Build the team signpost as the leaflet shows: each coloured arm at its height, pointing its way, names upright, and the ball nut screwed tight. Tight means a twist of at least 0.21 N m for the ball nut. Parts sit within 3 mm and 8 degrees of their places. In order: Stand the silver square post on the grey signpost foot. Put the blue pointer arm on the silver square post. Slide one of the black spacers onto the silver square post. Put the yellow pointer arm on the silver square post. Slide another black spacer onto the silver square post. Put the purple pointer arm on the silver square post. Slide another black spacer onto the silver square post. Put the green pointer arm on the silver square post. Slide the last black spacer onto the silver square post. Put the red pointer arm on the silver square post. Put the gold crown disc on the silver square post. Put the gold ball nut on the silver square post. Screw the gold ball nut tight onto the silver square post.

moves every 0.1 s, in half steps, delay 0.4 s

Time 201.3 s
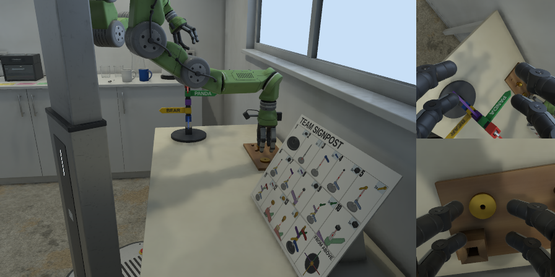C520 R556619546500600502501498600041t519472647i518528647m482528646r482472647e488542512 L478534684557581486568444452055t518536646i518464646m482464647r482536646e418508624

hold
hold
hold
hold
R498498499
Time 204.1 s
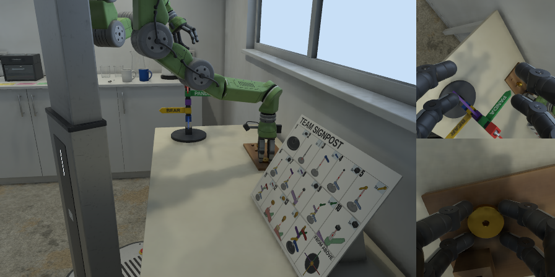C520 R556630546500600500507500600022t519482647i518519647m482521646r482481647e491544513 L478534684557581486568444452055t518536646i518464646m482464647r482536646e418508624

Rt500499499m500496500r500499499
Rt500505498i500493497m500496498r500506498
Rt500510497i500487495m500492496r500513496
R499498497t500510497i500487495m500491496r500514496
R498490499t500505499i500491497m500494498r500509497
R497480501500498500500t500503499
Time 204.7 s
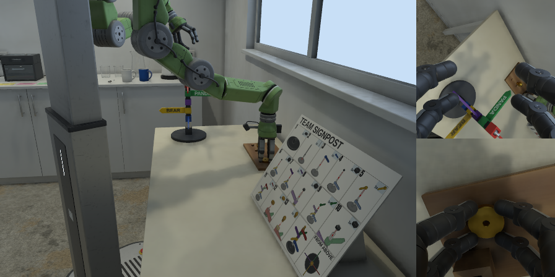C520 R556630546500600500507500600015t519485646i518516647m482516647r482484646e491543513 L478534684557581486568444452055t518536646i518464646m482464647r482536646e418508624

R492458509505492499500i500490497m500493498r500509497
R482438522509486496500t499504498i500489496m500492497r500511496e469500489
R463430546510482494500t499505498i500488495m500491497r500512495e460502493
R447430569511480493500t499506497i500487494m500490496r500514494
R439432583512480496500t499508496i500486493m500489495r500515493
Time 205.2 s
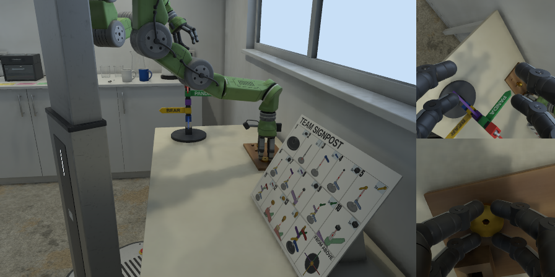C520 R556628546500600500506500600005t519491645i518513646m482514645r482487646e490543513 L478534684557581486568444452055t518536646i518464646m482464647r482536646e418508624

R437436586509482496500i500485493m500488495r500516493
R437436586508484495500
R438434584507484497500
R439432583507486497500
R439430580505486499500
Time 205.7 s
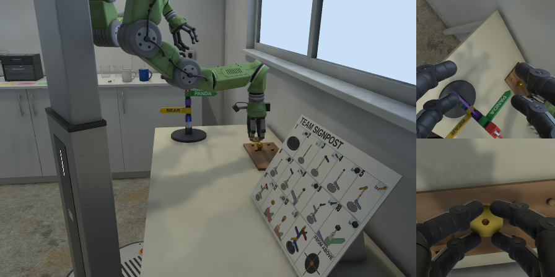C520 R546610560505599509490491599005t519491645i518512646m482513645r482487646e480542511 L478534684557581486568444452055t518536646i518464646m482464647r482536646e418508624

R435426578504486498500
R435424578504486498500
R433424574503486499500
R432424571500488500500
R430424567498488499500
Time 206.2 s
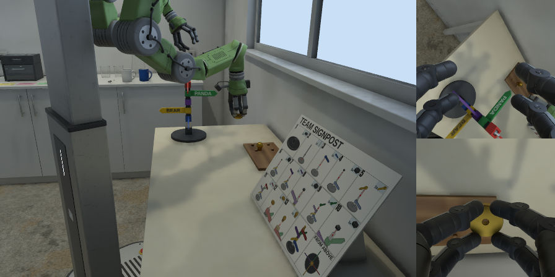C520 R530593583507599515476487596005t519491645i518512646m482513645r482487646e475538515 L478534684557581486568444452055t518536646i518464646m482464647r482536646e418508624

R427422564497486501500
R420426560496486502500
R415430557495486501500
R408440552490486501500
R405452550488486504500
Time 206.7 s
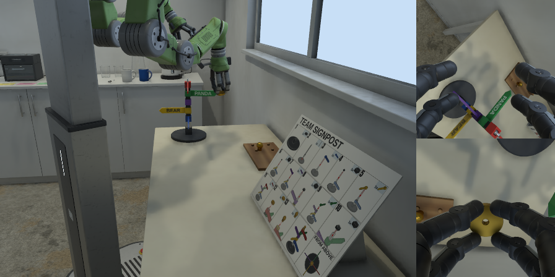C520 R512573603508598516465488593005t519491645i518512646m482513645r482487646e474529525 L478534684557581486568444452055t518536646i518464646m482464647r482536646e418508624

R411476540487486506500
R426498530486486508500
R453514516487488506500
R477516507492492505500
R491512499496496502500
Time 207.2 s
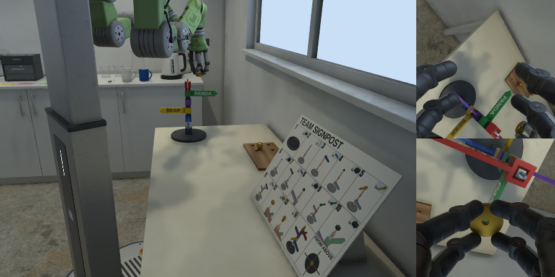C520 R489557619505599509453494588005t519491645i518512646m482513645r482487646e470516540 L478534684557581486568444452055t518536646i518464646m482464647r482536646e418508624

R499506497
hold
R500498496502500501500
hold
hold
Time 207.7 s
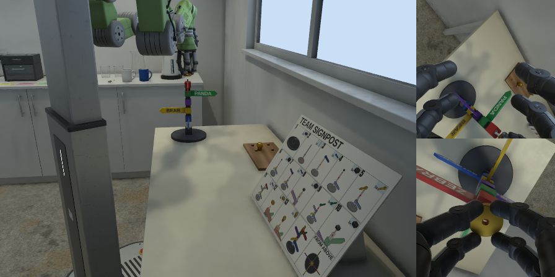C520 R477559624500600499445501584005t519491645i518512646m482513645r482487646e468511549 L478535685557581486568444452055t518536646i518464646m482464647r482536646e418508624

hold
hold
R500498496
R501498494
hold
hold
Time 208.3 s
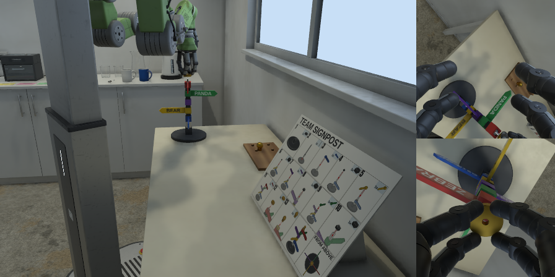C520 R478559624500600500445500584005t519491645i518512646m482513645r482487646e468512548 L478535684557581486568444452055t518536646i518464646m482464647r482536646e418508624

hold
R499502497
R499506497
R499508497
R498510496
R498508496
R499506497
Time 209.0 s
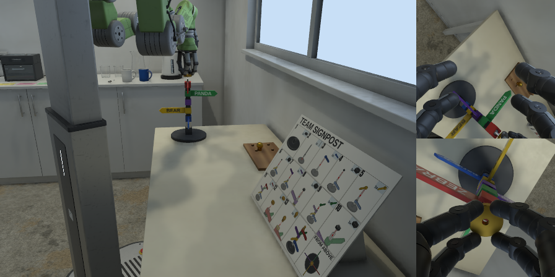C520 R478560624500600500445500584005t519491645i518512646m482513645r482487646e468512548 L478534684557581486568444452055t518536646i518464646m482464647r482536646e418508624

R499504497
R500504496
hold
hold
R499498497
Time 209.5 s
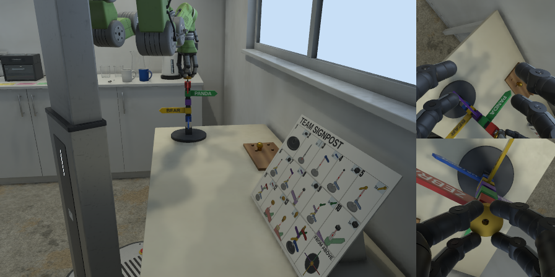C520 R478562624500600500445500584005t519491645i518512646m482513645r482487646e468513548 L478534684557581486568444452055t518536646i518464646m482464647r482536646e418508624

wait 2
R499504497
R500508496e501512505 Le501498503
R500510496
R499510497
R499506497
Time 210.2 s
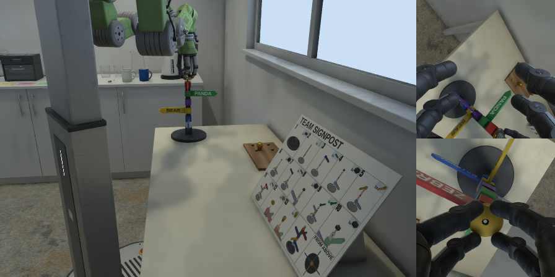C520 R478563624500600500445500584005t519491645i518512646m482513645r482487646e468514548 L478534684557581486568444452055t518536646i518464646m482464647r482536646e418508624

hold
hold
hold
Rr500515493
Rt499502499i500491496m500494497r500509496
